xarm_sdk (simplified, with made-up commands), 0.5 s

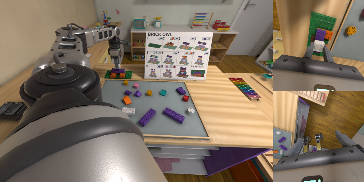R 495 -220 340, 0 0 -100, 0 -100 0, 110. L 298 709 81, 0 0 -100, -54 -84 0, 31. Base. Head 60 43. Camera 81 72 454, 36 63 -68, 87 -50 0
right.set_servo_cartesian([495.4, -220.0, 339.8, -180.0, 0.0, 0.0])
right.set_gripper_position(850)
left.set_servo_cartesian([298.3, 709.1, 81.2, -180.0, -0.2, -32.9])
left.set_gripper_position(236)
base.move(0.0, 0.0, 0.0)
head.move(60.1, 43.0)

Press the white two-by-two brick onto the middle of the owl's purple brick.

right.set_servo_cartesian([495.3, -219.9, 339.7, -180.0, 0.0, 0.0])
left.set_servo_cartesian([297.2, 710.2, 67.2, -180.0, -0.1, -32.9])
left.set_gripper_position(0)
